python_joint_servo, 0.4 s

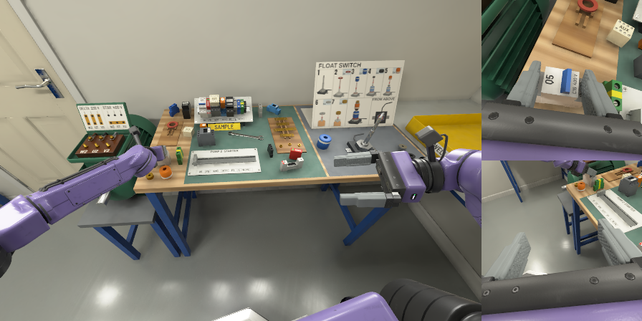R joints 120 133 81 137 -13 -84 148, 318 -308 256, 44 83 -33, 89 -46 3, 94. L joints 87 31 78 78 21 52 61, 748 148 69, 83 -3 -56, -4 -100 0, 56. Torso joints 720. Base. Camera 127 -22 587, 67 -19 -72, -28 -96 0
right.servo_j([2.096, 2.330, 1.417, 2.398, -0.220, -1.469, 2.583])
right.gripper.move(0.094)
left.servo_j([1.516, 0.545, 1.365, 1.358, 0.371, 0.915, 1.057])
left.gripper.move(0.056)
torso.move(0.720)
base.move(0.000, 0.000, 0.000)

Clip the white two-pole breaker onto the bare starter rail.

right.servo_j([2.096, 2.327, 1.416, 2.397, -0.222, -1.466, 2.583])
left.servo_j([1.514, 0.555, 1.365, 1.376, 0.350, 0.920, 1.075])
left.gripper.move(0.016)
